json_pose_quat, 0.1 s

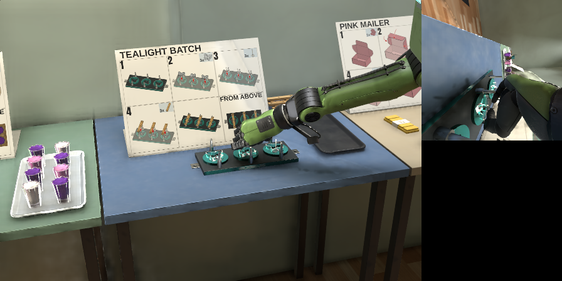R 425 -413 40, 42 -60 -68, 83 56 1, 8, tips 18 31 106, 18 63 108, 6 43 74, -10 40 66. Base. Camera 340 800 648, 13 -89 -44, -99 -13 -3
{"arm": {"position": [0.425, -0.413, 0.040], "rotation": [0.356, 0.430, 0.809, -0.184], "gripper": 0.008, "thumb": [0.018, 0.031, 0.106], "index": [0.018, 0.063, 0.108], "middle": [0.006, 0.043, 0.074], "ring": [-0.010, 0.040, 0.066]}, "base": [0.000, 0.000, 0.000]}

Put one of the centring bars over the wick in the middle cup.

{"arm": {"position": [0.424, -0.413, 0.052], "thumb": [0.018, 0.030, 0.106], "ring": [-0.010, 0.040, 0.065]}}
